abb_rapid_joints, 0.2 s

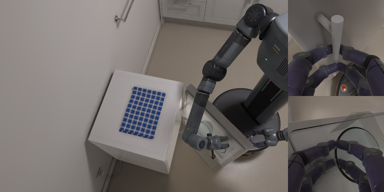R joints 41 -1 -61 42 -105 96 -121, 424 143 243, -67 24 -70, 62 -32 -71, 0, tips 22 -7 175, 22 10 175, -22 7 175, -22 -10 175. L joints -60 59 -14 113 -114 -14 -129, 270 196 209, 65 -40 -65, -53 -85 0, 0, tips 22 6 175, 22 -6 176, -22 -2 173, -22 9 177. Torso joints 717. Camera 854 271 1741, -9 -42 -90, -87 47 -13
T_ROB_R: MoveAbsJ [40.7,-0.5,-60.7,42.2,-104.8,96.2,-120.8], vmax, fine, tool0;
T_ROB_R: g_MoveTo 0.0;
T_ROB_R: Set_thumb [22.4,-7.1,174.8];
T_ROB_R: Set_index [22.1,9.7,175.3];
T_ROB_R: Set_middle [-22.1,6.8,174.8];
T_ROB_R: Set_ring [-22.1,-9.5,174.8];
T_ROB_L: MoveAbsJ [-60.3,58.6,-14.1,113.3,-113.8,-13.5,-128.8], vmax, fine, tool0;
T_ROB_L: g_MoveTo 0.0;
T_ROB_L: Set_thumb [22.2,6.5,175.4];
T_ROB_L: Set_index [22.1,-5.7,175.6];
T_ROB_L: Set_middle [-22.1,-2.1,172.6];
T_ROB_L: Set_ring [-22.1,9.4,176.7];
Set_torso [717.1];

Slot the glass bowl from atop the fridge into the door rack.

T_ROB_R: MoveAbsJ [40.5,-0.3,-60.9,42.6,-105.1,95.7,-120.6], vmax, fine, tool0;
T_ROB_R: Set_thumb [22.5,16.7,161.0];
T_ROB_R: Set_index [23.1,-29.2,150.3];
T_ROB_R: Set_middle [-21.1,-27.1,152.9];
T_ROB_R: Set_ring [-21.1,24.6,153.8];
T_ROB_L: MoveAbsJ [-60.1,59.0,-14.4,113.0,-114.0,-14.0,-128.3], vmax, fine, tool0;
T_ROB_L: Set_thumb [22.1,-20.4,159.5];
T_ROB_L: Set_index [22.1,32.2,150.8];
T_ROB_L: Set_middle [-22.1,30.5,151.9];
T_ROB_L: Set_ring [-22.1,-31.1,150.6];
